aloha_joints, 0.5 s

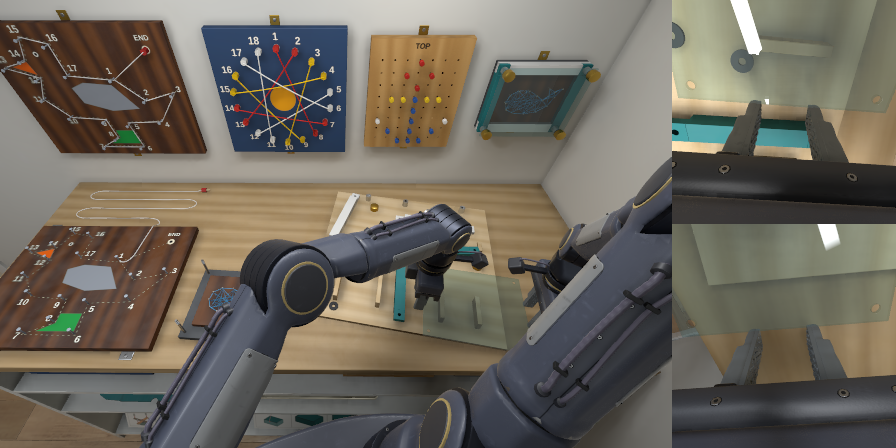R joints 38 17 -22 110 -7 38 -116, 253 -527 54, 0 -1 -100, 89 -46 0, 41. L joints -50 84 23 46 -36 75 -44, 363 -314 53, 0 2 -100, -89 46 1, 41. Torso joints 510. Base. Head -16 47. Camera 48 -27 703, 65 -19 -73, -28 -96 0
[-0.874, 1.460, 0.406, 0.800, -0.628, 1.301, -0.763, 0.37, 0.665, 0.289, -0.381, 1.911, -0.129, 0.655, -2.019, 0.37, 0.510, 0.000, 0.000, 0.000, -0.287, 0.822]

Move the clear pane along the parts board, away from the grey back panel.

[-0.872, 1.478, 0.406, 0.804, -0.626, 1.266, -0.760, 0.37, 0.682, 0.322, -0.370, 1.915, -0.106, 0.626, -2.034, 0.37, 0.510, 0.000, 0.000, 0.000, -0.287, 0.822]
